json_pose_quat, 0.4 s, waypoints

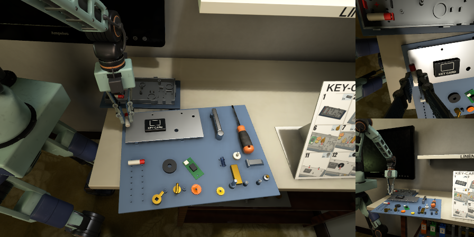R 293 139 74, 7 -17 -98, 93 37 0, 13. Base. Camera 506 -229 613, -7 59 -81, 99 16 3
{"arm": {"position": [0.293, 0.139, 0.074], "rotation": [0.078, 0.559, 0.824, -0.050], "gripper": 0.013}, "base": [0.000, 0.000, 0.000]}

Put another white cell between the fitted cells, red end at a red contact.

{"arm": {"position": [0.246, 0.214, 0.079], "rotation": [0.088, 0.237, 0.967, -0.021], "gripper": 0.010}}
